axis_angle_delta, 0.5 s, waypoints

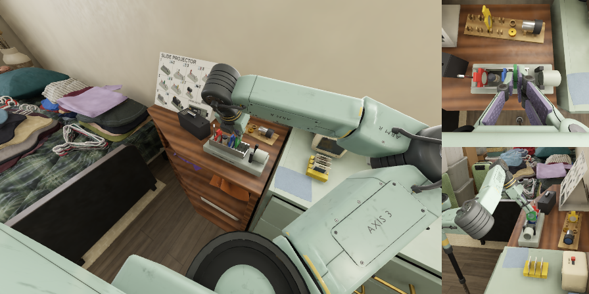R 638 106 972, 50 -10 -86, -20 -98 0, 6. Camera 231 27 1321, 65 24 -72, 34 -94 0

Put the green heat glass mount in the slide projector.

position: -0.1 0.0 -1.5; gripper: 0.0
